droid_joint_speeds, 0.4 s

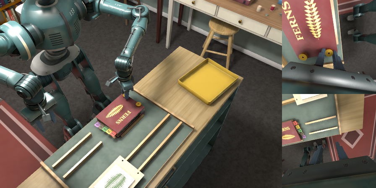R joints -32 131 29 89 -55 82 -162, 465 -378 268, 0 1 -100, 1 -100 -1, 42. L joints 92 16 -101 86 93 -79 -45, 476 28 79, 0 0 -100, -91 41 0, 25. Torso joints 412. Base. Camera 1084 -568 1085, -42 49 -76, 76 64 0

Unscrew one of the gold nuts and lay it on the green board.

[0.01, 0.01, 0.01, -0.02, 0.01, 0.02, -0.01, 0.62, 0.09, -0.01, -0.07, -0.01, 0.10, 0.03, 2.04, 1.00, -0.010, 0.000, 0.000, 0.000]
